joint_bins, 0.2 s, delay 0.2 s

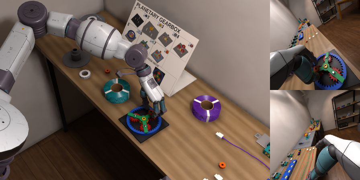R joints 20 104 34 138 -127 90 -27, 647 -412 273, 77 14 -62, 16 -99 -2, 119, tips 21 -14 152, 30 130 154, 6 130 155. L joints 152 53 -122 102 126 -45 -39, 749 188 57, 1 0 -100, -34 94 -1, 31, tips 21 -32 153, 34 -84 155, 9 -84 155. Torso joints 292. Base. Camera 318 -625 1143, 27 63 -72, 92 -39 0

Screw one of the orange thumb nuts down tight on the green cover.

129 128 129 128 129 128 128 255 128 128 128 128 128 128 128 128 128 126 128 132 127 125 124 131 44 128 126 128 128 130 128 128 130 128 126 128 128 128
